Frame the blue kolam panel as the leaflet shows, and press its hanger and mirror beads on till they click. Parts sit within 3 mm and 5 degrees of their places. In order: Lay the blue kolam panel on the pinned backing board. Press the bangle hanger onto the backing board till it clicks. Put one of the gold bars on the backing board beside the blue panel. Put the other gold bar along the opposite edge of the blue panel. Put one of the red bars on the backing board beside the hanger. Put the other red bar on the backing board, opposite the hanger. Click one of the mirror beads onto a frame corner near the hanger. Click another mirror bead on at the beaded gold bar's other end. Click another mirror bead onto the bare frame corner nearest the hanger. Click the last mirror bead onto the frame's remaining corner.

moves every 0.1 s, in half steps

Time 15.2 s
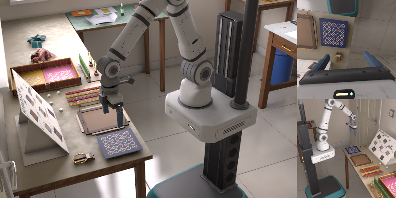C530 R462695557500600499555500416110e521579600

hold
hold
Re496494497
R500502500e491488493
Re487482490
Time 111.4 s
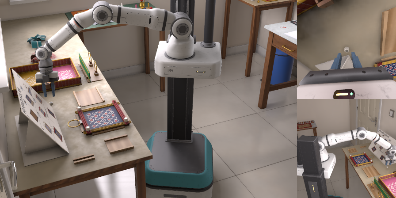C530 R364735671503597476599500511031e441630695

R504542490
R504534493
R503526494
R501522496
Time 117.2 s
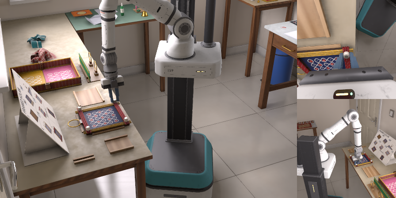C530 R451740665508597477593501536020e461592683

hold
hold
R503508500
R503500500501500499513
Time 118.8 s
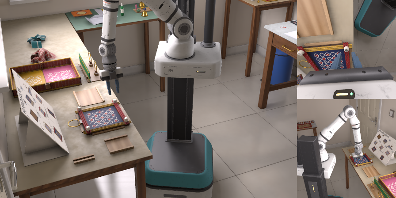C530 R451726667508597477593500536032e470580687

R499410501
R500420500
R500442500
R500466500
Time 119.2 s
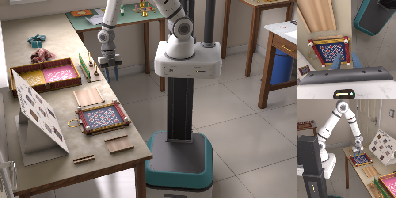C530 R451709667508597477593501536032e483569690

R500484500
hold
hold
hold
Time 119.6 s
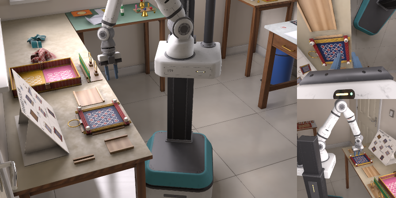C530 R451707667508597477593500536032e485567691

hold
hold
hold
hold
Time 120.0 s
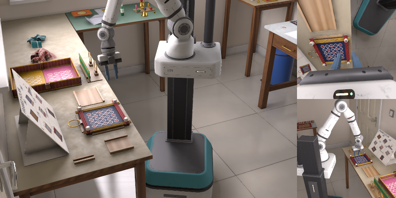C530 R451707667508597477593500536032e485567691

hold
hold
hold
hold
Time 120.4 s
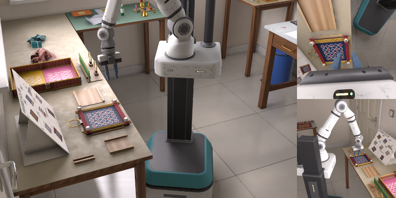C530 R451707667508597477593500536032e485567691

done
